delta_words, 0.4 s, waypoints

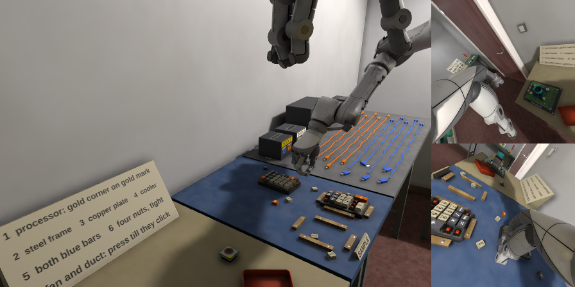R 289 488 939, 0 100 0, -83 0 -56, 3, tips 17 37 122, 19 64 124, 7 47 73, -10 44 65. L 115 21 292, 0 100 0, 95 0 32, 104, tips 9 10 133, 25 -112 135, 6 -113 135, -11 -113 131. Base. Camera 542, -2 36 93, 100 4 0

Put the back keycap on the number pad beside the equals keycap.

R right 59 down 8 near 61 ccw 11 close 3t501504499i501497499m500500500r500500500 L right 0 tipaway 0 B500500501
